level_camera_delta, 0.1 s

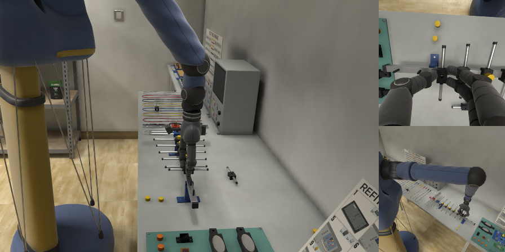R 28 561 1042, -1 100 -1, -13 1 99, 18, tips 0 -20 176, 15 20 177, -15 20 178. Base. Camera 676, 2 37 93, 100 -6 0

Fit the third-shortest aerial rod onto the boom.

R500504500500500500485t500522490i500482493m500482493 B500500500
